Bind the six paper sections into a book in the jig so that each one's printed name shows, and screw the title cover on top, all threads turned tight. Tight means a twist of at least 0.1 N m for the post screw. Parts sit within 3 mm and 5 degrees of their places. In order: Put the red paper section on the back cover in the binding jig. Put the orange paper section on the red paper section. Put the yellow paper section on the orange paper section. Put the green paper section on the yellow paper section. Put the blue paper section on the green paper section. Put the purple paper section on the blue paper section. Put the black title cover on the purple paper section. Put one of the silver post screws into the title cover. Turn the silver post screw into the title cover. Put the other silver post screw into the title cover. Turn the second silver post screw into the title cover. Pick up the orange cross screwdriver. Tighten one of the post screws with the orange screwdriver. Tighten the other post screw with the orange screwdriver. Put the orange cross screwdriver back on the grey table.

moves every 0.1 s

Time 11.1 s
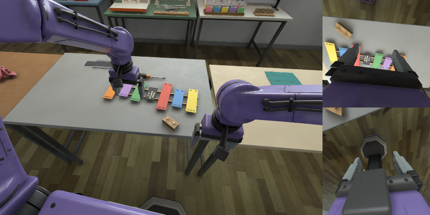C552 R541611297500600500598500481094e603521253 L469609351500600500402500519094e443512284

hold
B501500503
B503500510
B506500520
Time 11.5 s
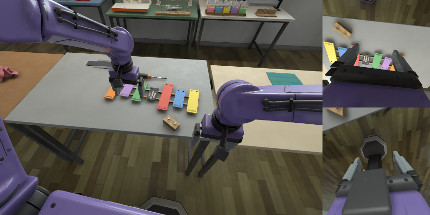C552 R541611298500600500598500481094e603521252 L469609351500600500402500519094e443512284

L499500501 B510500532
L498501501 B513500542
B516501551
R498500501 B519501559
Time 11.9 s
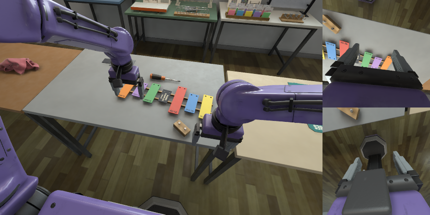C552 R541611298500600500598500481094e604521249 L469609351500600500402500519094e444512284

L499500500 B522501567
L499500500 B523502572
B525502578
B526502582
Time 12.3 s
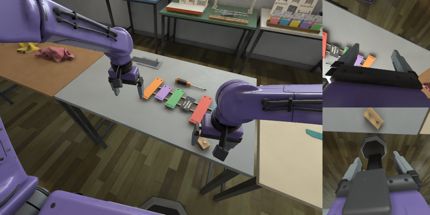C552 R541611298500600500598500481094e603521253 L469609351500600500402500519094e443512284

B527502584
L499500500 B527502586
B527502585
B527502584
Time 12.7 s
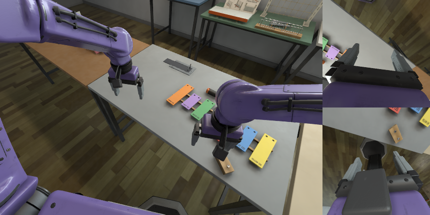C552 R541611297500600500598500481094e603521248 L469609351500600500402500519094e444512284

B526502581
B525502577
B523502572
B521502565
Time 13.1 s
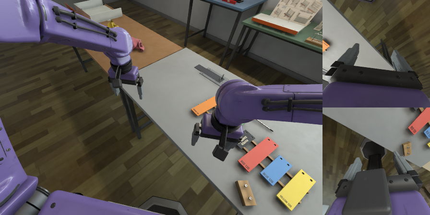C552 R541611297500600500598500481094e603521249 L469609351500600500402500519094e444511284

B518501557
L501499499 B515501548
B513501539
R501500499 B510501530
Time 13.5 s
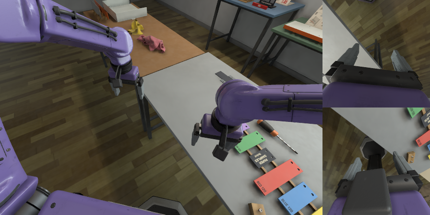C552 R541611297500600500598500481094e603521251 L469609351500600500402500519094e444512284

B506501519
L501500500
R501499498 L502499499 B502501498
B503501488
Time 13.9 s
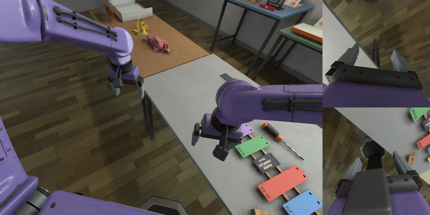C552 R541611298500600500598500481094e603521253 L469609351500600500402500519094e443512284

B506500478
B509500467
R502501501 L502501501 B513500458
B515500448
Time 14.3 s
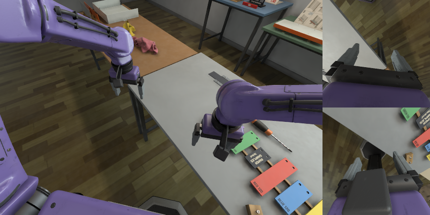C552 R541611297500600500598500481094e603521254 L470609351500600500402500519094e442512282

B517500440
B519499432
L501499500 B521499426
L501500501 B522499420
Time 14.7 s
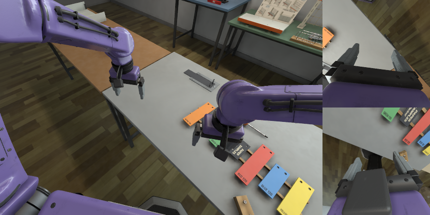C552 R541611297500600500598500481094e602521254 L470609351500600500402500519094e442512281

R501500500 B523498416
L501500500 B525498411
B526498409
B526498409
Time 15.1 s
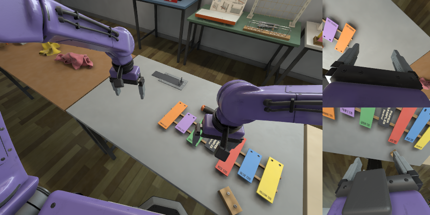C552 R542611297500600500598500481094e603521252 L470609351500600500402500519094e444512284

B525498408
B525498410
B524498413
B524498417
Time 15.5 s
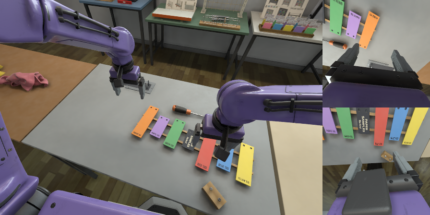C552 R542611297500600500598500481094e603521252 L470609351500600500402500519094e444512284

B522498422
B521498429
B518498436
B516499445
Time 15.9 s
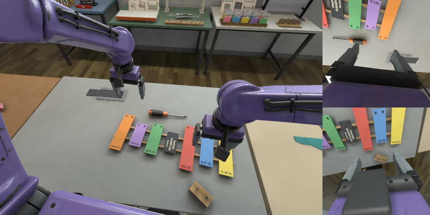C552 R541611297500600500598500481094e602521253 L470609351500600500402500519094e442512282

B513499453
L498499499 B511499463
L498500499 B509499472
R499500500 B506499483
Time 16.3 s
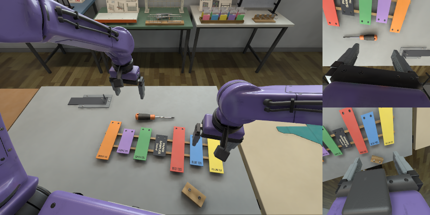C552 R541611297500600500598500481094e603521252 L470609351500600500402500519094e443512284

R498500500 L498500499
hold
R498499499
hold
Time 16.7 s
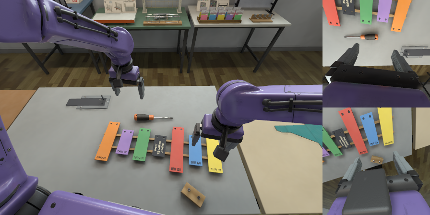C552 R541611297500600500598500481094e603521253 L470609351500600500402500519094e443512284

hold
hold
R507500500 B500500500
R516500499
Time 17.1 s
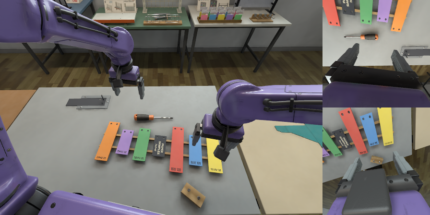C552 R542611297500600500598500481094e603521252 L469609351500600500402500519094e443512284

R538500498
R560500497e544523463
R579500496e557540451
R589500495e564564446
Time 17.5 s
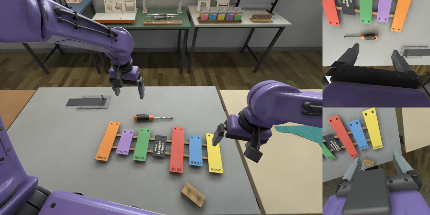C552 R562611297499600500598501481094e616528242 L470609351500600500402500519094e443512284

R592500494e561585446
R591501495e551599449
R588501496e534596455
R583502496e518580463
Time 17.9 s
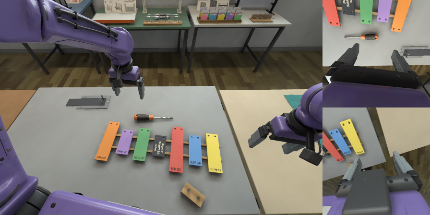C552 R590611295498600501598502481094e633558225 L469609351500600500402500519094e443512284

R565502496e507554474
R544501497
R523500498
hold
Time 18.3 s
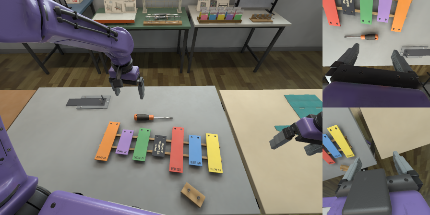C552 R605611294499600500598501481094e635572217 L469609351500600500402500519094e443512284

hold
hold
hold
L501500500
L508502501500498497500
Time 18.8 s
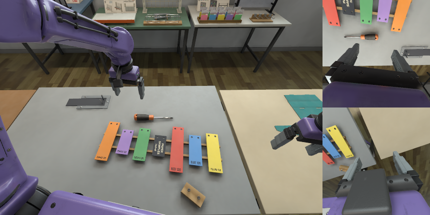C552 R606611294500600500598500481094e635572217 L470609351500600500402500519094e443512284

L521504502501494492500
L538506504502489486500e502503505
L554507506502483480500e504505507
L570507508502477474500e506506510
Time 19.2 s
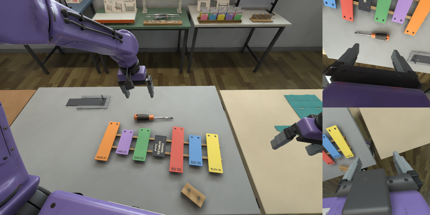C552 R606611294500600500598500481094e635572217 L482611352516599503401516506094e444513285

L582504511501470468500e505508513
L588500515499463464500e505510515
L589495519496455462500e506512516
L584492523492449461500e506514518
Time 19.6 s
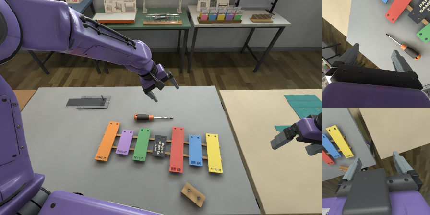C552 R606611294500600500598500481094e635572217 L511612357549586515421551466094e447516290

L574492526488442462500e506516519
L559496528483437464500e505517520
L541505525478433467500e505519520
L523516519473431471500e505520520
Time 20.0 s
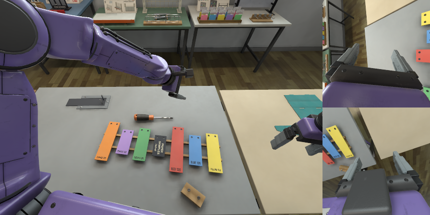C552 R606611294500600500598500481094e635572217 L530611366560569541487559420094e450521296

L507528507469430477500e505521520
L495539492465431483500e504521519
L487547474461434490500e504521518
L482550457460439495500e506520516
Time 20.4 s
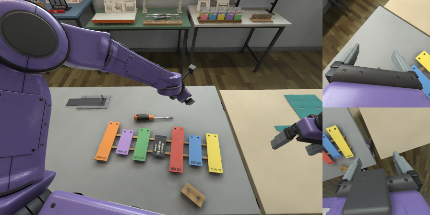C552 R606611294500600500598500481094e635572217 L530621365540576551554526420094e451528302

L481548442460444500500e507518513
L483541432461451504500
L485532429463458507500
L488523431467466508500
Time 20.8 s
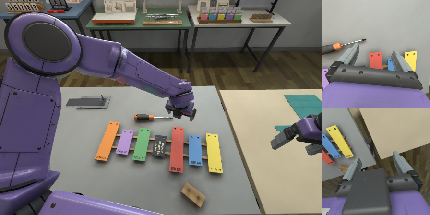C552 R606611294500600500598500481094e635572217 L524637342511596524594498465094e453533306

L491515439472474508500
L494508451478481507500
L496504467485488505500
L498501482492493503500
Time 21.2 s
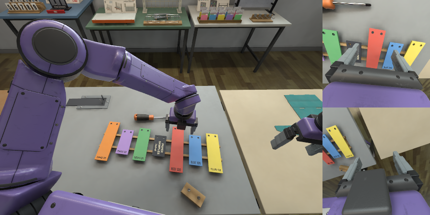C552 R606611294500600500598500481094e635572217 L522640326501600502599499486094e454537308

hold
hold
hold
L499503500500501500474
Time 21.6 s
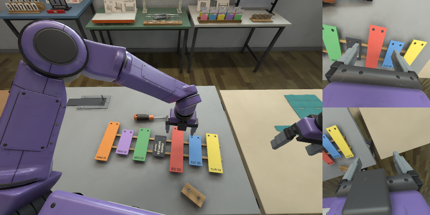C552 R606611294500600500598500481094e635572217 L522640325500600500599500488089e454537308

L498508500
L497518499500500500500
L497527499
L498534499
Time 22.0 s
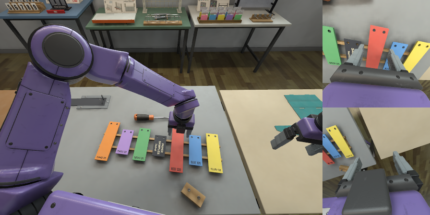C552 R606611294500600500598500481094e635572217 L521646325500600500599500488068e455539310

L499535499
L500528500500500501500
L500519499
hold
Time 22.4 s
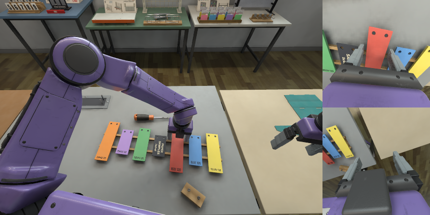C552 R606611294500600500598500481094e635572217 L521655324499600500599501488068e459545312

L499503500500500500479
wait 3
L500500500
L500498500500500500490
L500494500
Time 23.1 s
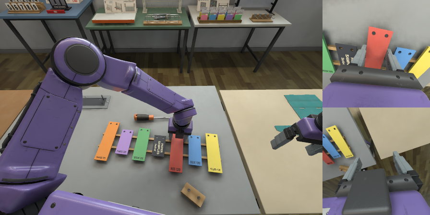C552 R606611294500600500598500481094e635572217 L521655324499600500599501488054e459545312

L499485501e496489496
L496477502500501500500e491485495
L489473506500504500500e484482495
L480474510500507500500e475484496
